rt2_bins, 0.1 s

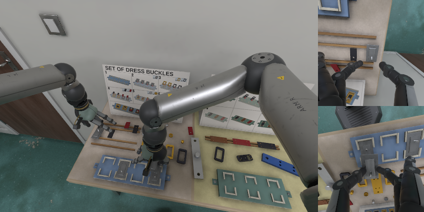R 376 -2 83, 1 2 -100, 29 96 2, 23, tips 0 -20 145, 23 86 142, 0 20 147, -23 79 144. L 571 293 85, 1 1 -100, 21 98 1, 38, tips 0 29 145, 23 -102 129, 0 -27 147, -23 -102 129. Base. Head -3 49. Camera 133 -9 712, 66 -3 -75, -5 -100 0

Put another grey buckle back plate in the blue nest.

0 128 129 128 127 128 128 239 128 128 128 128 128 128 128 128 128 128 128 128 128 129 127 127 128 128 178 128 128 128 128 128 128 128 128 128 128 128 128 128 129 128 128 128
